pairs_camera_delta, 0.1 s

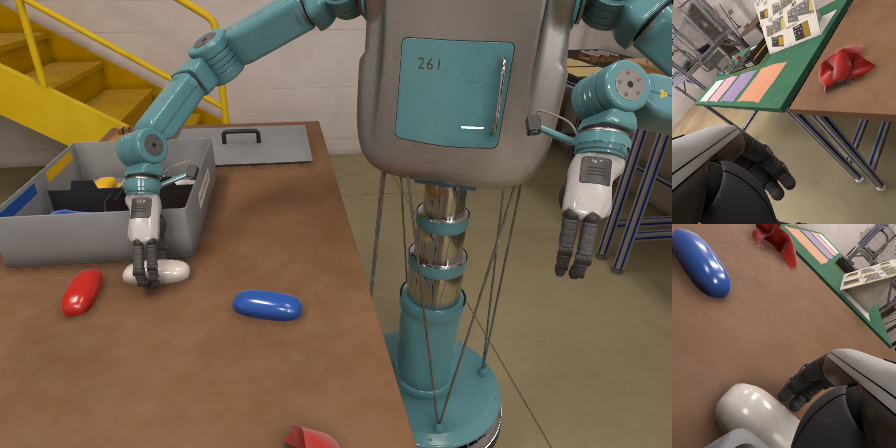R -333 81 873, -1 86 52, 9 52 -85, 67, tips 15 6 125, 21 88 126, 4 88 125. L 306 45 624, 0 88 48, 35 -45 82, 34, tips 15 -22 124, 21 -71 125, 4 -71 125. Base. Camera 510, 0 -88 -48

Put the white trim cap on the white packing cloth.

R: position x=+0 y=+0 z=+0 grip=-8 thumb thumb_x=+0 thumb_y=+4 thumb_z=+0 index index_x=+0 index_y=-4 index_z=+0 middle middle_x=+0 middle_y=-5 middle_z=+0 | L: grip=-1 thumb thumb_x=+0 thumb_y=+1 thumb_z=+0 middle middle_x=+0 middle_y=+0 middle_z=+0 | base forward=+0 left=+0 turn_left=+0.0
